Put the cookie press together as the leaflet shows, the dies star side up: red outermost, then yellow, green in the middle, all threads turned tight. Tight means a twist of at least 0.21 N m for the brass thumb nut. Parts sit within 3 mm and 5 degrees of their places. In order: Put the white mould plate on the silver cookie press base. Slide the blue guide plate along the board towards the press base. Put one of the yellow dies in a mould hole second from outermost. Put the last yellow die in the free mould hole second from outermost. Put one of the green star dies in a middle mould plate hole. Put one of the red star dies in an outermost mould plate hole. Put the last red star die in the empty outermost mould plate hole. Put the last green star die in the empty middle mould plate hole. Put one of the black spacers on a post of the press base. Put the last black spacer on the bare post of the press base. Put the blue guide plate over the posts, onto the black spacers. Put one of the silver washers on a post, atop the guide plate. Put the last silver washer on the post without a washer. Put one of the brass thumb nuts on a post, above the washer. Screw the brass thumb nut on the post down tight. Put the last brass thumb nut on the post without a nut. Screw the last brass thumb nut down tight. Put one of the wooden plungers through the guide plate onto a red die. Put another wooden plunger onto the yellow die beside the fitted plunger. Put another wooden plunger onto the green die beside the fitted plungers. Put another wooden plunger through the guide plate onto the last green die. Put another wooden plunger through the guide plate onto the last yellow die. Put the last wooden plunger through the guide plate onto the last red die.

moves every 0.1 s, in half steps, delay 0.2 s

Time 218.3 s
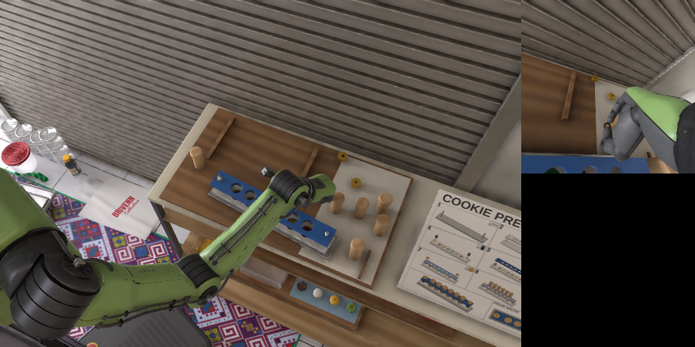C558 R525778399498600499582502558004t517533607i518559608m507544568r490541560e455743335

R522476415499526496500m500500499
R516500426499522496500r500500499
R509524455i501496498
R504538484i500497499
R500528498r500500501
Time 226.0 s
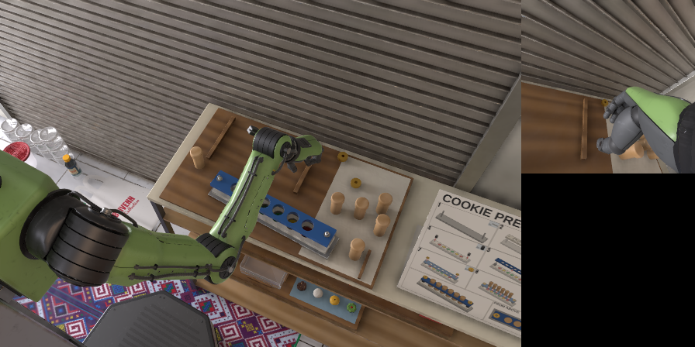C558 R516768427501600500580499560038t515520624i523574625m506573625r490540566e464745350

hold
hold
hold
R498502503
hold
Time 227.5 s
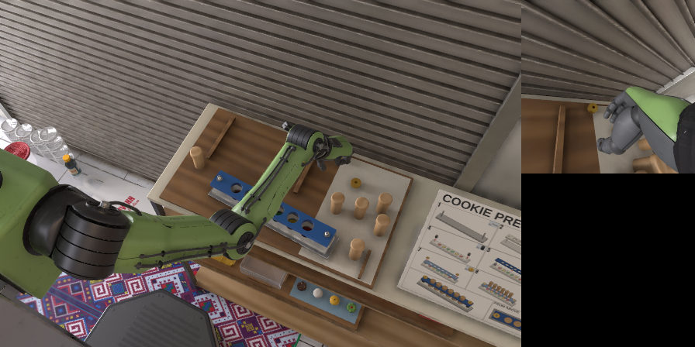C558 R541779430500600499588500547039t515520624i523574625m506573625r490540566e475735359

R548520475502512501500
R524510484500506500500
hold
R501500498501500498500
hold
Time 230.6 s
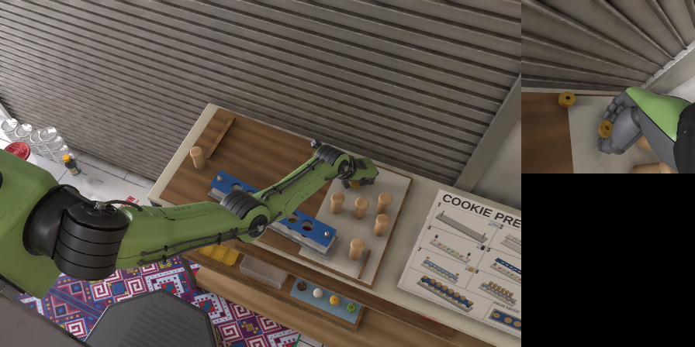C558 R556793424500600500592500539037t515521624i523573625m506572625r490540566e482726364

Ri500495500m500495500
Rt499504500i500495500m500495500
Rt499499500i500495500m501500500
Rt500502500i500499500m500499500
Rt501507498i500498499m500497498r500500499
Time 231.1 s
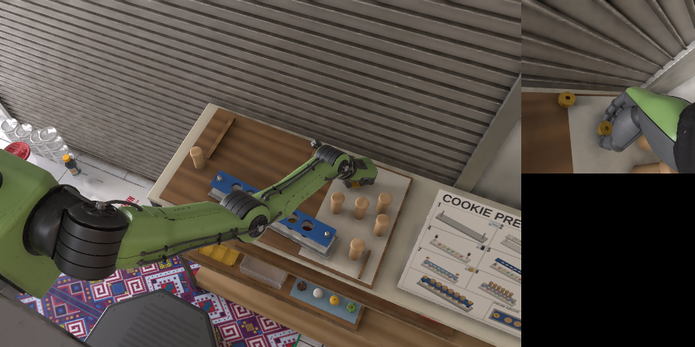C558 R556793424500600500592500539025t515526624i523565626m506565626r490540566e482726364

Rt501510498m500496498r500500497
R501486503500502500500t501508498m500497499
R501454503500506500500i499497499m500496499r500500497
R500424493500512500500r500500497
R496410479499520502500
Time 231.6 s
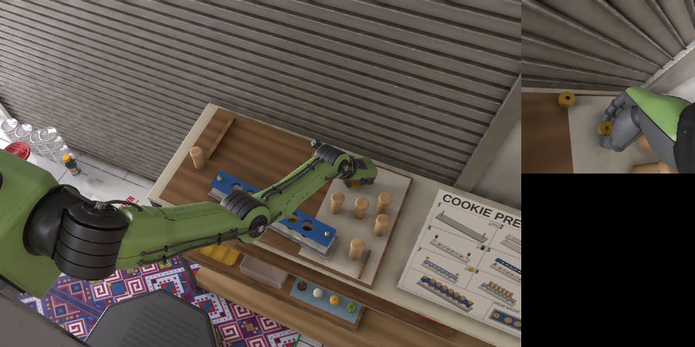C558 R556792424500600500592500538023t516527624i524565625m506565625r490540563e482727364

R487422457500530504500t500508498i500496499m500495498r500500497
R474450428500540507500t500509498
R464476410499544506500t500510498i499495499m500494498r500501497
R456490403499546506500
R451492404498546503500t501511498
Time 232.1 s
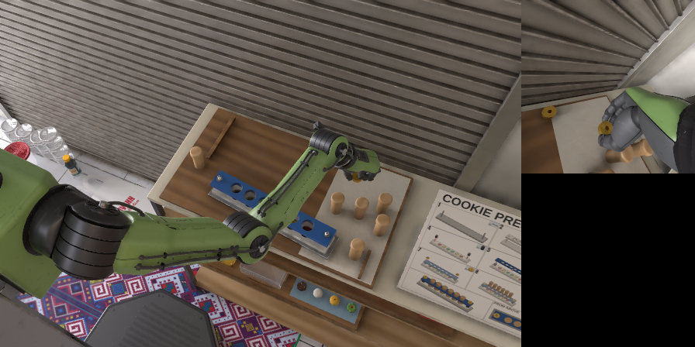C558 R553772414497600501599503516023t516527624i524564625m506565625r490540559e483732352

R446490408497544501500r500501499
R442490411497542498500
R440492414498538496500
R448502431498526496500
R466518456497512498500
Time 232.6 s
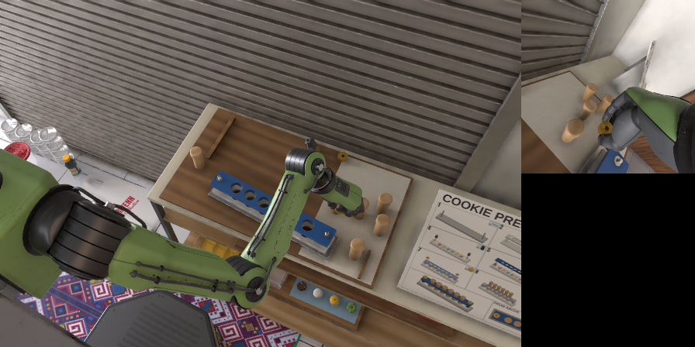C558 R539768389497600501597503475022t516527624i523564625m507565625r490542556e481738330

R483524478498502499500
R494516494
hold
R499502502499500502500t499507498i500497499m499496499r500501499
hold
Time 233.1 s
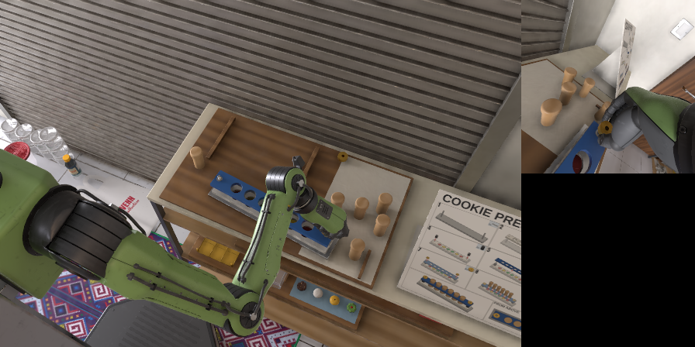C558 R531770377500600501593500464022t516527624i523564625m507565625r490542556e478740319

Rr500501500
hold
hold
R499506502
R501508503500498500500
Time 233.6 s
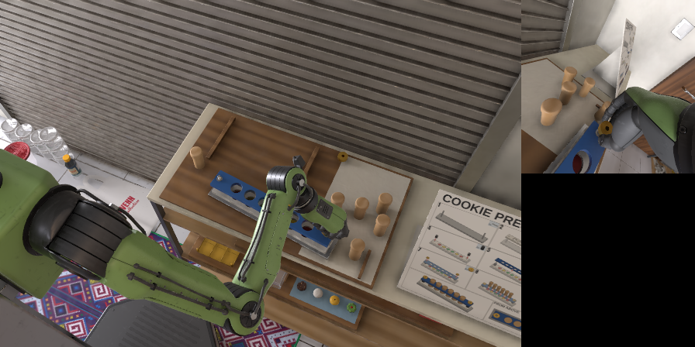C558 R531770377500600500593500464023t515527624i524564625m506565626r490543556e478740319

R501512503500496500500
R499514502500496500500
R499514502500496500500
R499512502500496500500
R499508502500496500500
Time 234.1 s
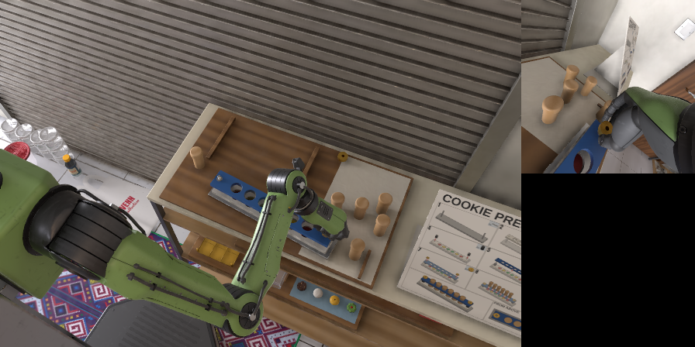C558 R531773378500600500594500467023t515527624i524564625m506565626r490543556e478740319

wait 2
R499504502t500504499i500498499m500498499
Rt499500500i500499500m500499500
Rt500499500i500502500m500502500
R499504502t500497500i500503500m500503500
Rt500496500i500504500m500504500
R500504504500498500500t500495500i500506500m500506500r500499502
R502504513500492500500t500498500r500498506
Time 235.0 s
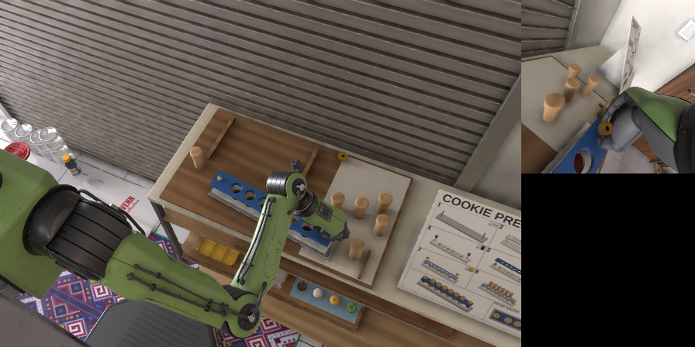C558 R531774378500600500595500469026t515525624i524566625m506567625r490543556e477740318

R505504522500484500500t500499500r500497507
R508506529500480500500r500498506
R504506528501480498500i500501500m501500500r500499504
R489504522501482498500
R475502510500486500500
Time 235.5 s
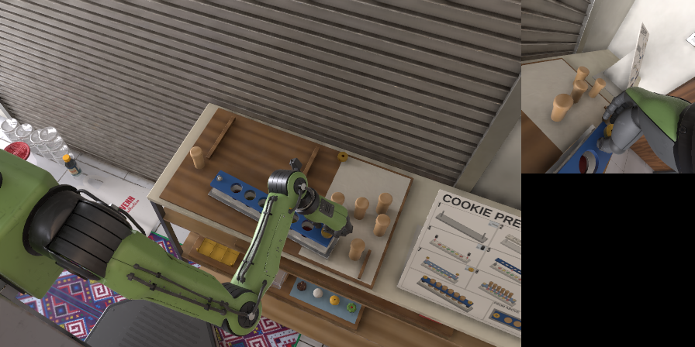C558 R532774381500600500598500478036t515521624i524572625m506573626r490540563e477741320

R473502483500502500500r500500501
R479502461500522500500
R486504458500528500500
R486504466499524502500m498493498
R484504469499522502500m499493498
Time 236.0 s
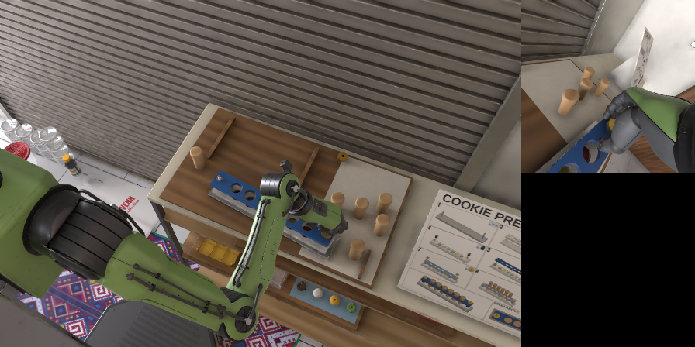C558 R528774380500600500598500481039t515521624i524572625m508579627r490540566e476741316

R488502474500524500500i498493500
R505502480500526500500i498491499m500500501
R526504488499528502500m500501501
R535504493499528502500i500499500
R532502494500524500500i500502501
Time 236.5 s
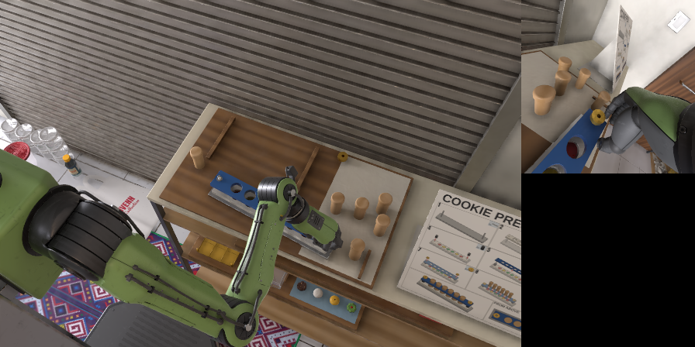C558 R527774372500600501591500459036t515521624i523572625m506571625r490540566e476741314

R521500504500504500500
R512500519500484500500
R511502528501474498500t502503500
R511502532501472498500t505504500
R510502534501474498500t508505500
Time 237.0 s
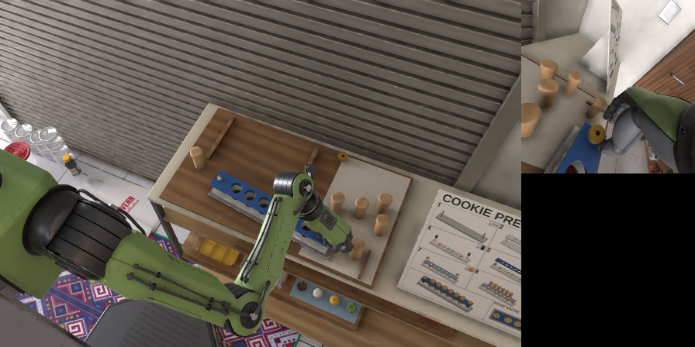C558 R533775372499600500587500450039t511519624i523572626m506572626r490540566e479739319

R511502535501476498500t511508500
R512502533500480500500t511511500
R507504530500480500500t507512499
R477504526500474500500t501505499
R449502518501472498500t497498500
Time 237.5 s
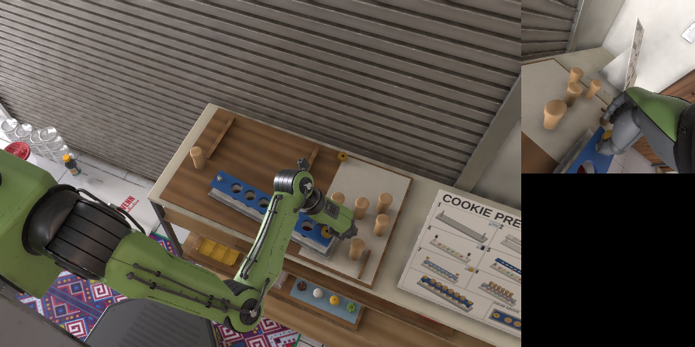C558 R536774380500600500596500472037t518520625i523572626m506572626r490540566e479740321

R452500490501492498500t496496500
R471502463500518500500
R484506460499526502500t498498500
R488506467499524502500m499492498
R484504469499524502500i500496499m499493498
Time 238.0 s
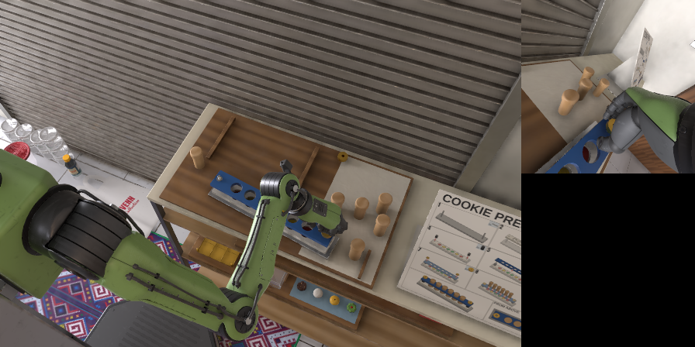C558 R528774380501600500598499481039t516522624i523572626m507579627r490540566e476741316

R486502473500524500500i499493499m500497499
R504502482500526500500i499492498m500501500
R525504490499528502500i499494498
R536504491499528502500i500499500
R532502494500526500500i500502501
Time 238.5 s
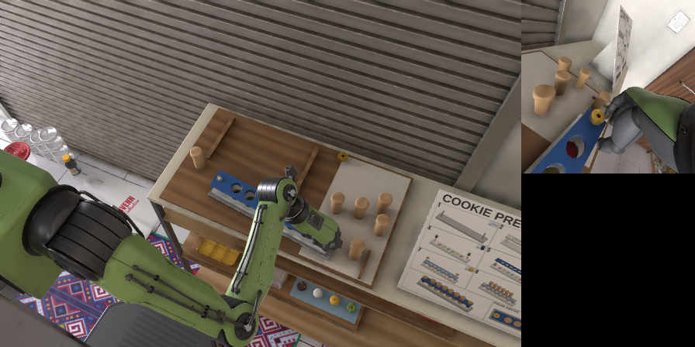C558 R526774372500600501591500459035t515521624i524572625m506571625r490540566e476741314

R522500506500504500500
R512502519500482500500
R509502527501472498500t503503500
R512502531501472498500t506503500
R512502533500474500500t507505500
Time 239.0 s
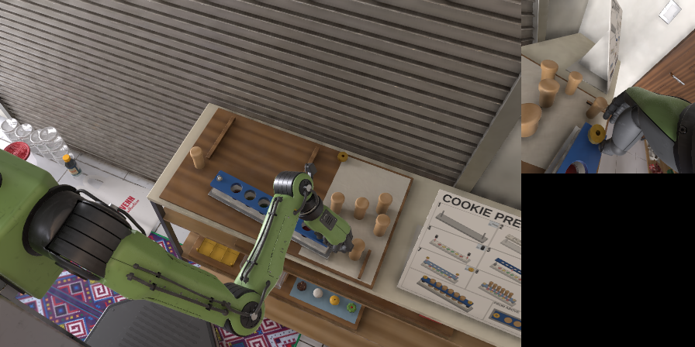C558 R533775372499600500587500451038t510519624i523572625m506572625r490540566e479739319

R511502535500478500500t510508500
R512502533501480498500t510511500
R507502530501478498500t506512499
R475504525501472498500t501505499
R447502517500472500500t497498500
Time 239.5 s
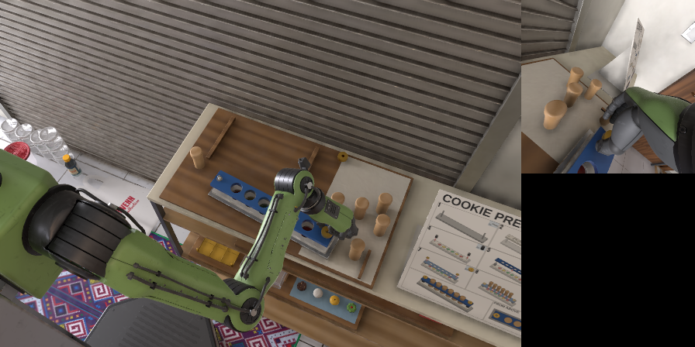C558 R536774380500600500596500472037t518520625i523572625m506572625r490540566e479740321

R452502490500494500500t496496500
R471502466500518500500
R484506460500526500500
R486506466499526502500m499492499
R484504469499524502500m500492498
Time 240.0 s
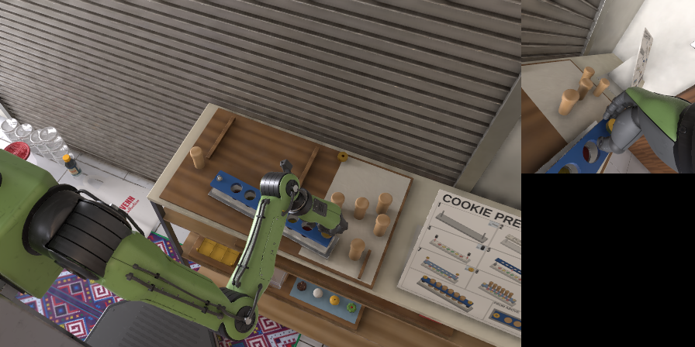C558 R528774380501600500598500481039t516522624i523572625m507579626r490540566e476741316

R488502474500522500500i499493499m500496499
R505502480500526500500i499491499m500501500
R526504488499528502500i499493499m500502501
R535504493499528502500i500499500
R532502494500526500500i500502500
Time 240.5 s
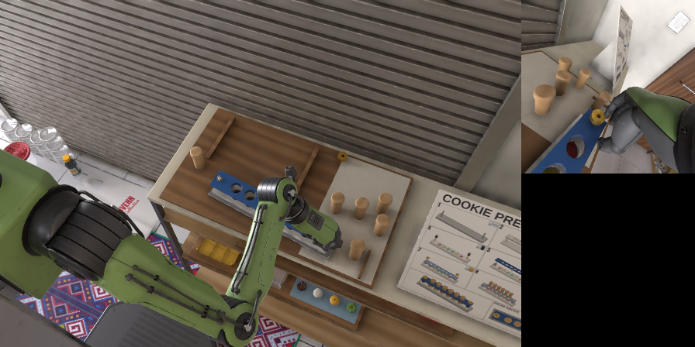C558 R526774372501600501591500459035t515522624i524572625m506571625r490540566e476741314

R522500506500506500500
R512500519500482500500
R509502527501472498500t503503500
R512502531501472498500
R512502533500474500500t508505501
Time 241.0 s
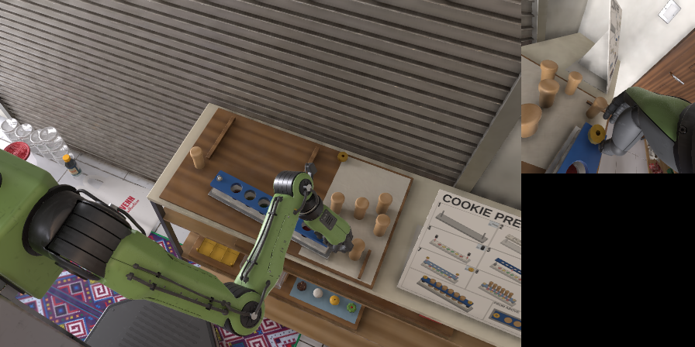C558 R533775373499600500587500450039t511519624i524572625m506573625r490540566e479739319

R511502535500476500500t510508501
R512504533501480498500t510511500
R507504530501480498500t506511499
R477502526500472500500t501504499
R449502523500470500500t497498500
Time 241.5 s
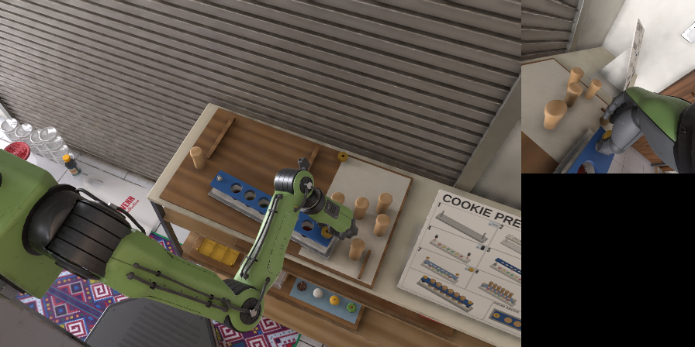C558 R536775380500600500596500472037t517520625i524572625m506573625r490540566e479740321

R458502512501480498500
R484502507t497497500
hold
hold
hold
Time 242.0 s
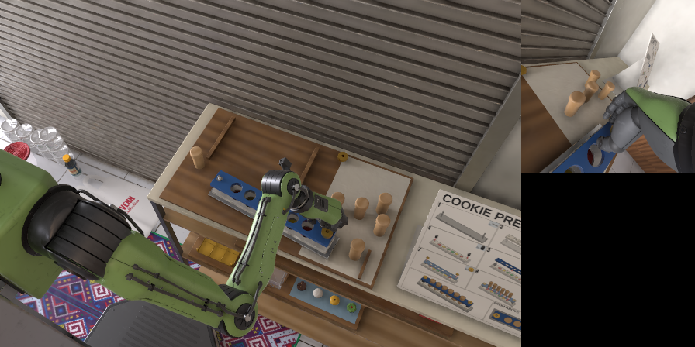C558 R529774384501600500600499490035t516522625i524572625m506573625r490540566e475742319

hold
R496502502500500500500
hold
hold
R492502479500514500500
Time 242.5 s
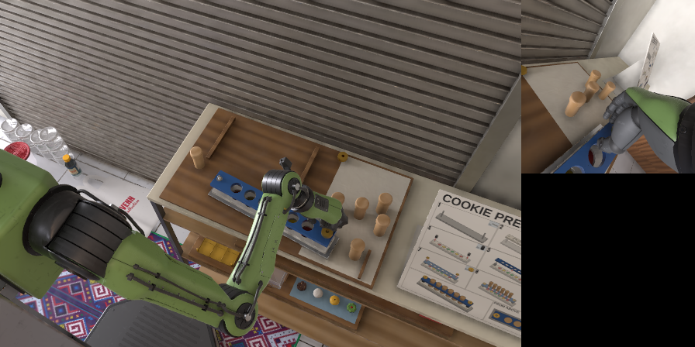C558 R529774385500600500600500490036t515521624i524572625m506573625r490540566e475742319

R484502457500526500500
R483504455499528502500
R485506463499524502500m498492498
R485506467499522502500i499496500m499490498
R487502471497524501500i498492499m499493498
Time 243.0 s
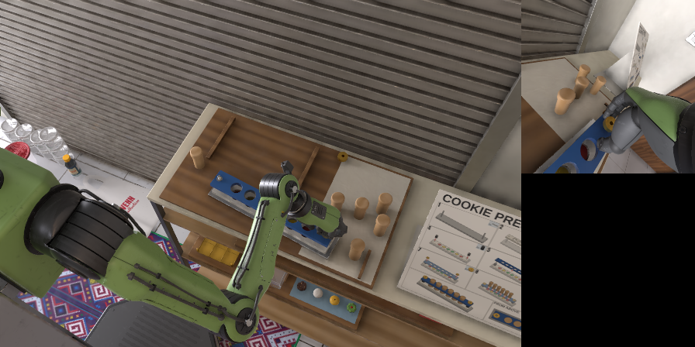C558 R527774379500600501597500476042t515521624i525576625m507580627r490540566e476741316

R504502479499526502500i498490499m500499500
R523504488500528500500i499493499m500502500
R533504492500528500500i500499500
R532502494500526500500i500502500
R522500506500504500500m500501501
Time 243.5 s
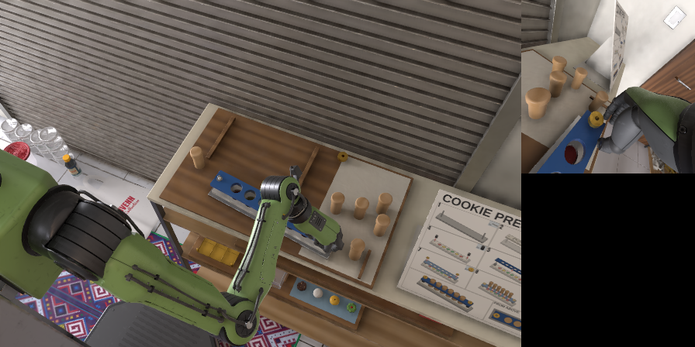C558 R528775372500600501589500454034t515521624i523570625m506571625r490540566e477740315

R514500520500482500500
R509502527500472500500
R510502530500472500500t505503500
R511502532501474498500t507505500
R512502533501478498500t508507500
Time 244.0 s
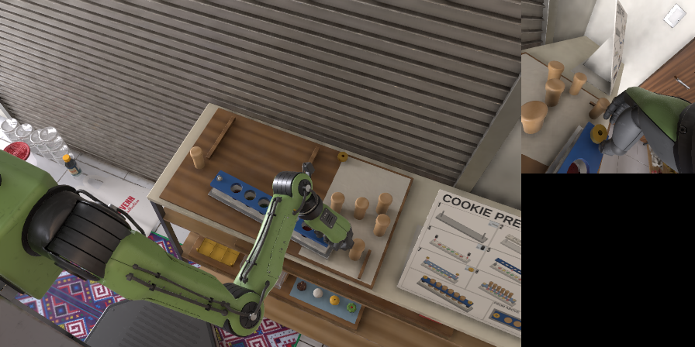C558 R533775374499600500590501455040t510518624i523572625m506573626r490540566e479740319

R514502532500480500500t508510500
R506504529500480500500t505510499
R474504527501474498500t500504499
R448502520501472498500t497498500
R452502490500494500500
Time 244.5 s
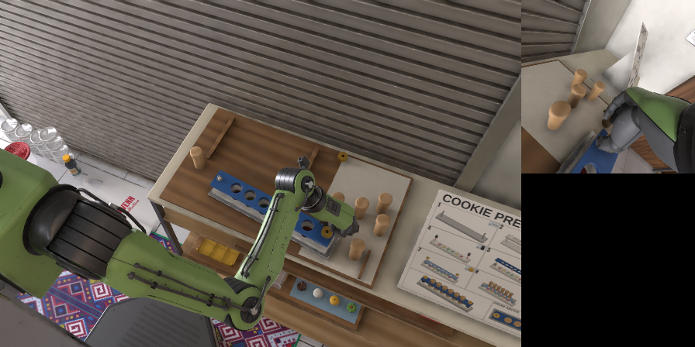C558 R536775382499600500597501475034t518524624i523572625m506573626r490540566e479740322

R471502463500518500500
R484506460499526502500m500496499
R486506466499524502500m499491498
R484504469499524502500i499496500m499491497
R486502473500524500500i499492500m500494498
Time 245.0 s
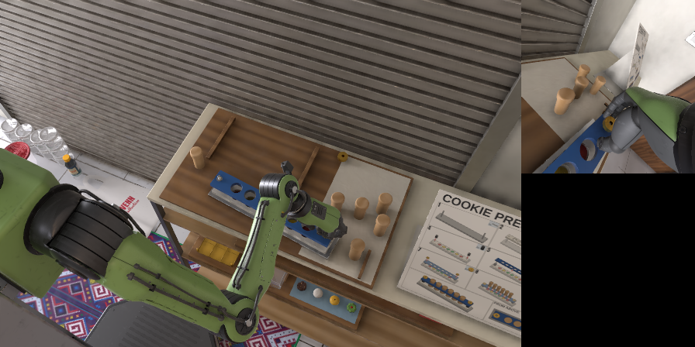C558 R528774379500600501597500476041t516522624i524576625m507579627r490540566e476741316

R505502480500526500500i499490500m500499500
R524504487499528502500i499491499m500502501
R533504492499530502500i500499500
R532504494500526500500i500502500
R523502505500504500500
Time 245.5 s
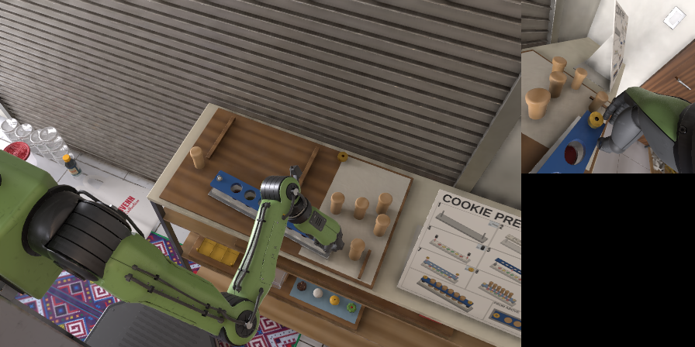C558 R528775372500600501589500454034t515522624i523570625m506571625r490540566e477740316

R512500519500482500500
R509500527501472498500i500501500
R512502531501472498500t504503500
R512502533500474500500t506505500
R512502533500478500500t508507500
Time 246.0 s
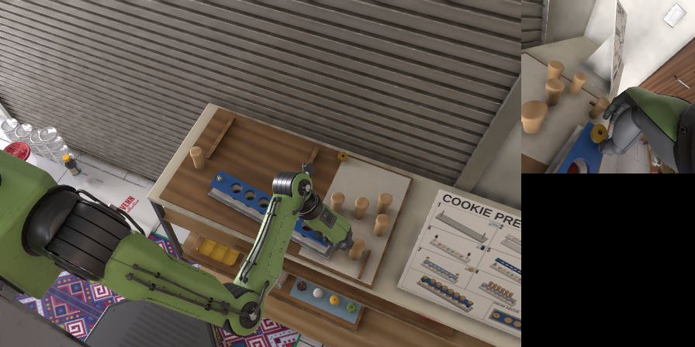C558 R533775374500600500589501455039t511518625i523572625m506572625r490540566e479740319

R511502532501480498500t508510499
R506504529501478498500t505510499
R477504526500472500500t501504499
R449502523500470500500t498498500
R459500513501480498500t497497500
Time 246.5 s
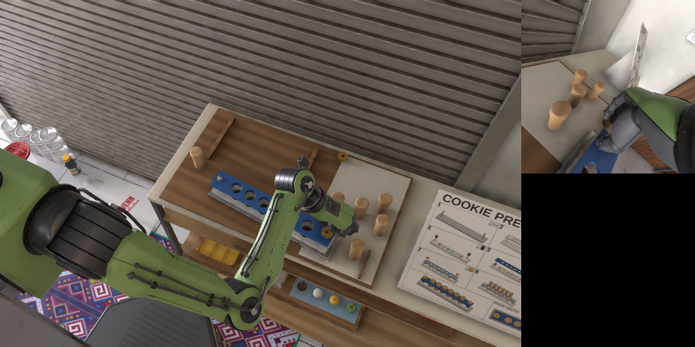C558 R536775382500600500597500476034t518524624i524572625m506572625r490540566e478740322

R484502507
hold
hold
hold
hold
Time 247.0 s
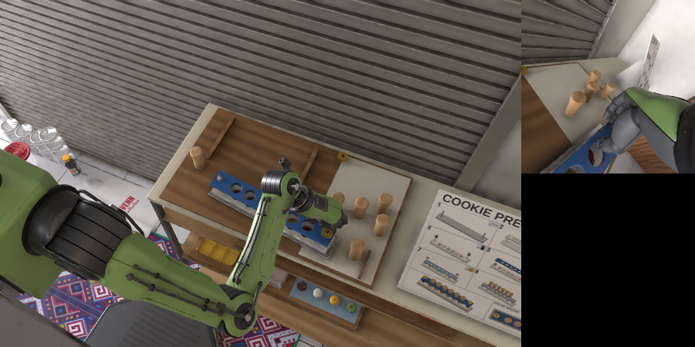C558 R529774385500600500600500490035t515522624i524572625m506572625r490540566e475742319

R490502478500514500500
R485504456500526500500
R486504454499528502500
R485504463499526502500m499492499
R484504469499524502500m499491498
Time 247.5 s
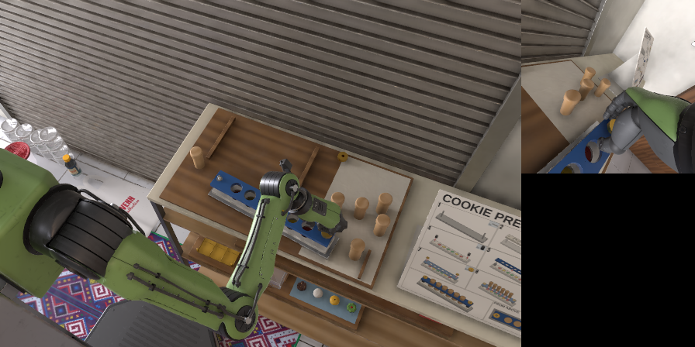C558 R528774381501600501598500481039t515522624i524572625m507580626r490540566e475741316

R486504473497522501500i498492499m500494499
R504502482497524501500i498490499m500499500
R523502488500528500500i499492499m500502501
R534504490500530500500i500499500
R533504492500526500500i501502500
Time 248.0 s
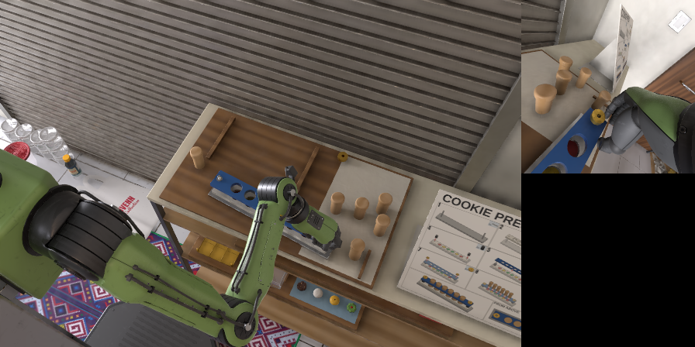C558 R526775372500600500591500459034t515522624i523572625m506570625r490540566e476741314

R522500506500504500500
R511500521500482500500
R509502527500472500500
R512502531500472500500t505503500
R512502533501474498500
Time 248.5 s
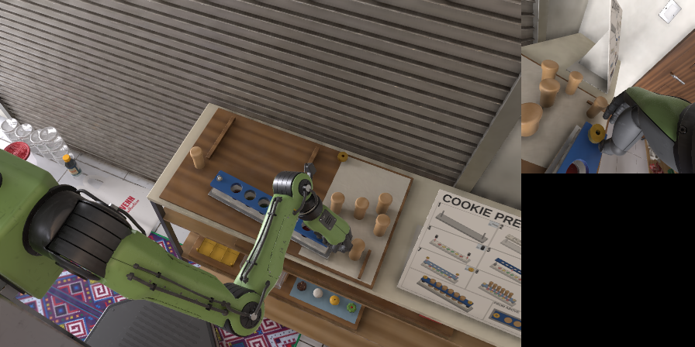C558 R533775373499600500587501451038t511519624i524572625m506572626r490540566e479740319

R512502533501478498500t509507500
R511502532501480498500t508509500
R505502531500478500500t505510500
R474504527500472500500t500503500
R449502518501472498500t497499500
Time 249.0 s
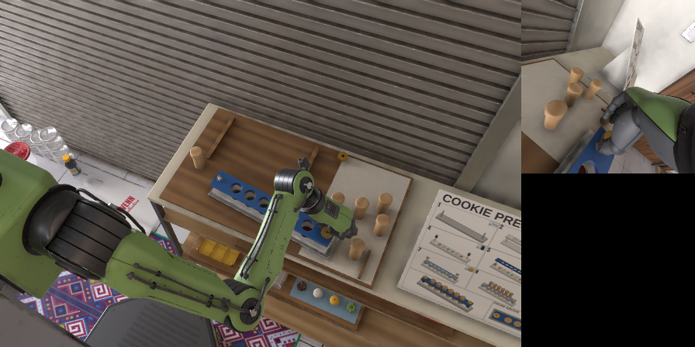C558 R536775381500600500596500472037t517521624i524572625m506572626r490540566e479740321

R453502488501494498500t497497500
R471504463500518500500
R483506459499526502500m500497499
R486506466499526502500m499491498
R484504469499524502500m499490497
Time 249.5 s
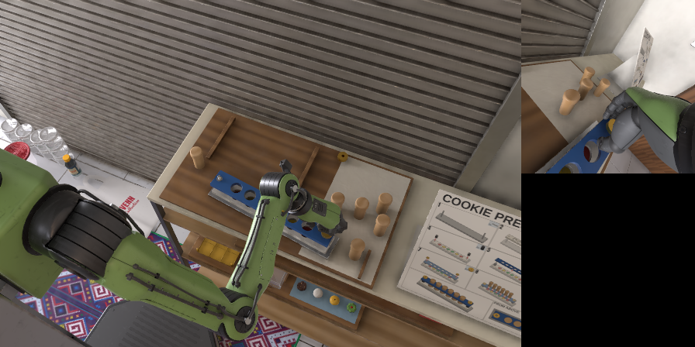C558 R528774381501600501598500481039t516522624i524572625m507580627r490540566e475741316

R486502473499524502500i498492500m500493498
R505504480499526502500i497490499m500499500
R524504487500528500500i498491499m500502501
R533502492500530500500i500498500m500503501
R532502494499526502500i501502500
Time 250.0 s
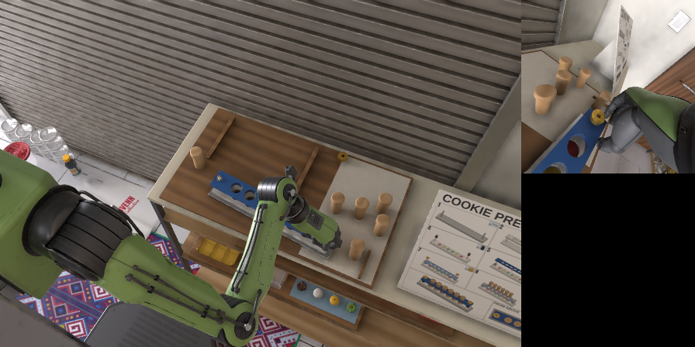C558 R526775372500600501591500459034t516521624i524572626m506569624r490540566e476741314

R522502506500504500500
R512502519500482500500
R509502527500472500500
R512502531501472498500t504503500
R511502532501476498500t506505500
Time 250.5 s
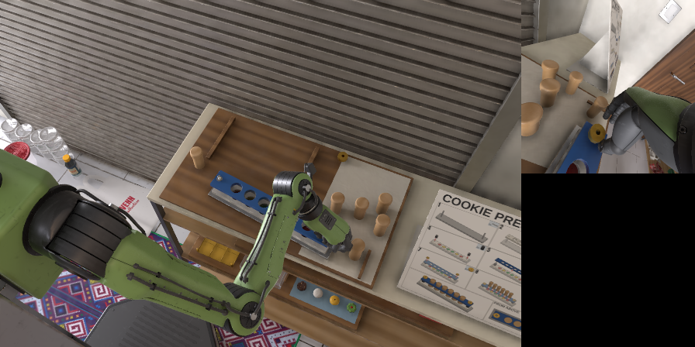C558 R533775373499600500587501451038t512519624i524572625m506572625r490540566e479740319

R511502532501478498500t508507500
R512502531500478500500t507509499
R506502529500478500500t504510499
R476504528501474498500t500503499
R449502518501472498500t498498500
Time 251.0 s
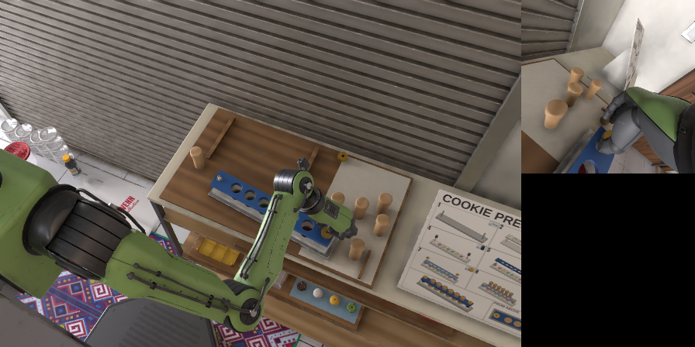C558 R535775380500600500596500472036t517521625i524572625m506572625r490540566e479740321

R452502490500494500500t497497500
R471502463500518500500
R484506460499526502500
R486506466499526502500m498491498
R484504469499524502500m499490498
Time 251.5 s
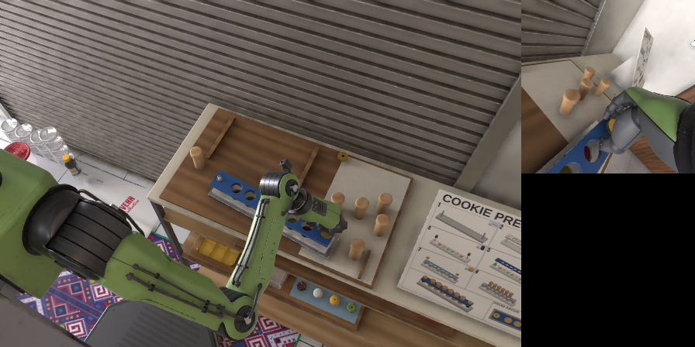C558 R528774381500600501598500481039t515522624i524572625m508580627r490540566e476741317

R484504472499524502500i498492499m500493498
R504504479500526500500i497490499m500499500
R524504487500528500500i498490499m500502500
R535502493499530502500i500498500m500503501
R534502495499526502500i501502501
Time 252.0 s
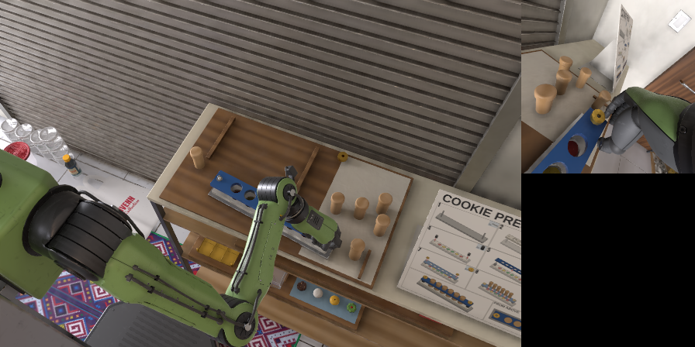C558 R526775372500600501591500459034t515522624i524572625m506570624r490540566e476741314

R522502506500504500500
R512500519500482500500
R509500527501472498500i500501500
R510502530501472498500t505503501
R512504531501474498500t507505501
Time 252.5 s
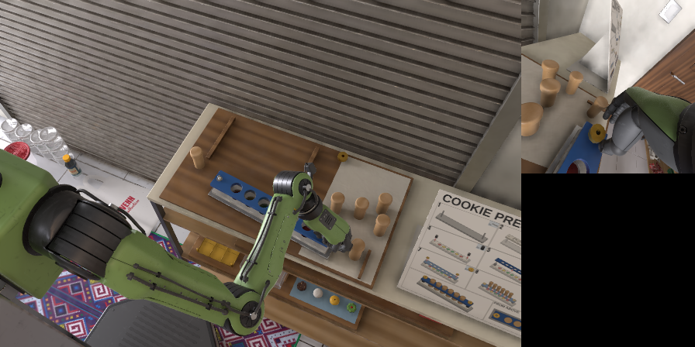C558 R533775373499600500587501451038t511519624i524572626m506572625r490540566e479740319

R512504533500478500500t508507500
R511502532500480500500t508510500
R506502529501478498500t505509499
R475504525501472498500t500502500
R449502518500472500500t497498500
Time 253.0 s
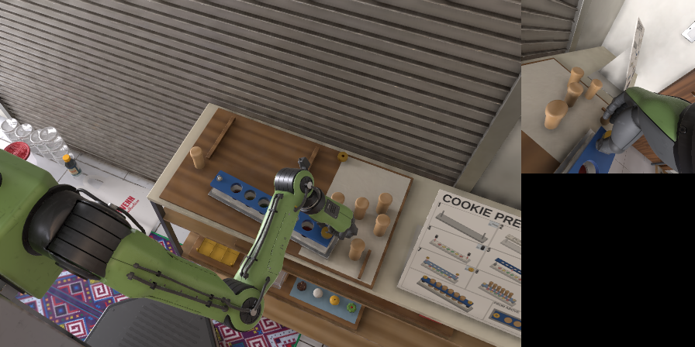C558 R535775381499600500596501471036t517521625i524572626m506572625r490540566e479740322

R452502490500494500500
R471502463500518500500
R484506460500526500500t499499500
R486506466499526502500m499491498
R484504469499524502500i499496499m499490498
